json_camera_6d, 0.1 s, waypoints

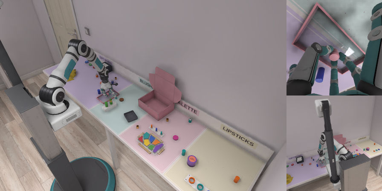R -334 -11 1855, 3 76 65, -83 38 -41, 18, tips 0 -17 146, 107 -35 134, 9 14 147, -10 14 146, -108 -35 134. Base. Camera 1213, -2 -76 -65
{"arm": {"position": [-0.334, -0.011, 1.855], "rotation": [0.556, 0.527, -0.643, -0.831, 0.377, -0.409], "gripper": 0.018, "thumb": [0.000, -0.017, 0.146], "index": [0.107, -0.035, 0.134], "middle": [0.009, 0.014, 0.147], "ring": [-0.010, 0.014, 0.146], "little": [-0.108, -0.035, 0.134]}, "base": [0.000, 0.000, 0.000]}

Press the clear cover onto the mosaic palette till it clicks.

{"arm": {"position": [-0.328, -0.046, 1.814], "rotation": [0.548, 0.535, -0.643, -0.836, 0.375, -0.401], "gripper": 0.003, "thumb": [0.000, 0.001, 0.136], "index": [0.098, -0.032, 0.140], "middle": [0.000, -0.001, 0.137], "ring": [-0.001, 0.002, 0.137], "little": [-0.099, -0.032, 0.141]}, "base": [0.000, 0.000, 0.000]}
